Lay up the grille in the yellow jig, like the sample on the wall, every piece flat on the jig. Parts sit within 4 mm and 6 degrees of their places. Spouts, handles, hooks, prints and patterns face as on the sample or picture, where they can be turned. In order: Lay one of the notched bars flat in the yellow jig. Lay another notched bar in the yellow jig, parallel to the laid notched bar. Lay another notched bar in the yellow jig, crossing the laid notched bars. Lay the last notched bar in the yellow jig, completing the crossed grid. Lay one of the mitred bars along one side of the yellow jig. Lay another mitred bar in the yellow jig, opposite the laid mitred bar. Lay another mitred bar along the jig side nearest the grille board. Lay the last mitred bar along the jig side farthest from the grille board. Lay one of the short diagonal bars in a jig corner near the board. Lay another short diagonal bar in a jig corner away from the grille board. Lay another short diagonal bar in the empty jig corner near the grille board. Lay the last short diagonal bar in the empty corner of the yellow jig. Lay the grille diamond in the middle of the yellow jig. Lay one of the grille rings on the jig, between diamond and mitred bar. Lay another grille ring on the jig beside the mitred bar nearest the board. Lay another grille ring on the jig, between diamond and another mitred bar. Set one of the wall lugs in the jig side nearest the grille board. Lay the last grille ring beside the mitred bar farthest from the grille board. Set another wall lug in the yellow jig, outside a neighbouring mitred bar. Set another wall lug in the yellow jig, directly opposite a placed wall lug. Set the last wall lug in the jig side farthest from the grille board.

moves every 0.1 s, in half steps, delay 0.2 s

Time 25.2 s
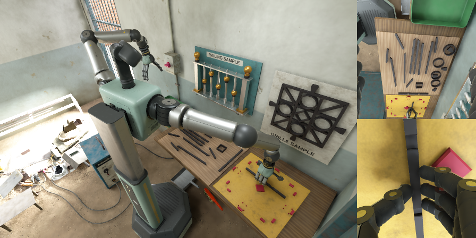C539 R602758403500600498421499439007t500487644i523512647m500511647r477511646e551635380 L438644569517598494574491567126t500576645i523426647m500426647r477426647e352567548

R496494502
hold
hold
hold
R499496497
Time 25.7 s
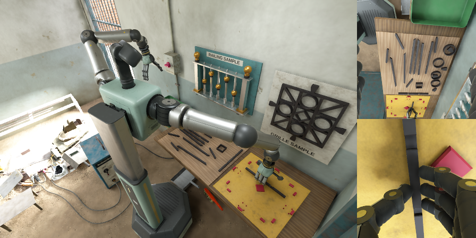C539 R602758403500600498421499439007t500486645i523511647m500511646r477511646e551635380 L438644569517598494574491567126t500576645i523426647m500426647r477426647e352567548

R502496497498500499500
R502498497497500498500
R498500499
R498502499
